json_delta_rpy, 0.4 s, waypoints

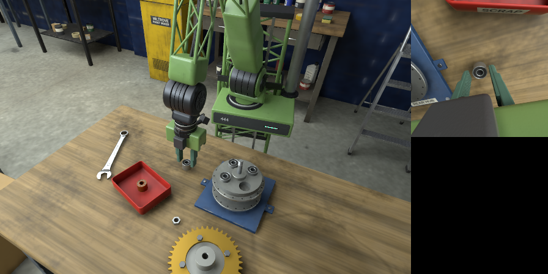R 561 -109 24, 2 -1 -100, -19 -98 0, 38. Camera 1101 100 617, -74 -20 -64, -28 96 1

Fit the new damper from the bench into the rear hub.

{"arm": {"position": {"x": -0.4, "y": -0.2, "z": -8.8}, "rotation": {"roll": 0.0, "pitch": -0.1, "yaw": 0.0}}}
